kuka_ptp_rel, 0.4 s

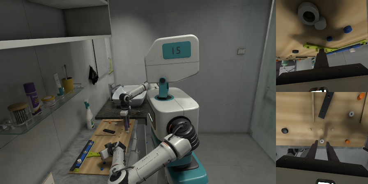R joints 86 99 -95 136 -96 83 60, 270 -384 57, 0 0 -100, -37 -93 0, 36. L joints 69 19 -101 107 16 -42 64, 458 -147 35, 48 -68 -56, 82 57 0, 0. Torso joints 377. Base. Camera 296 804 765, -11 -94 -33, -99 13 -7

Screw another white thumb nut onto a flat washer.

R: PTP_REL {A1 -3.57, A2 -1.55, A3 -3.11, A4 -1.16, A5 -4.46, A6 -5.03, A7 1.08}
